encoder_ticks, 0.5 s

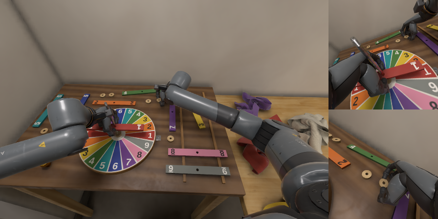R joints 42 42 -48 92 39 -59 61, 676 -117 -2, -2 29 -96, 100 -5 -4, 10, tips 17 28 106, 26 65 107, 6 44 71, -13 40 63. L joints 48 72 -63 135 43 -63 86, 499 95 66, -9 -25 -96, -100 3 8, 12, tips 18 -26 108, 26 -65 109, 6 -45 64, -14 -43 57. Torso joints 628. Base. Camera 128 -17 524, 67 -15 -72, -22 -98 0
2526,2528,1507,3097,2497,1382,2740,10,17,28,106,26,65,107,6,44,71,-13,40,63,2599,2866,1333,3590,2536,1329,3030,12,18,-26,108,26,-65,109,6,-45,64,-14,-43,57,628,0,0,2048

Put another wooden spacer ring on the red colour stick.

2531,2535,1499,3101,2501,1385,2748,8,18,29,106,26,63,108,6,44,65,-13,41,59,2554,2837,1299,3558,2456,1358,3041,0,19,-33,106,25,-58,106,6,-45,63,-13,-42,57,629,0,0,2048
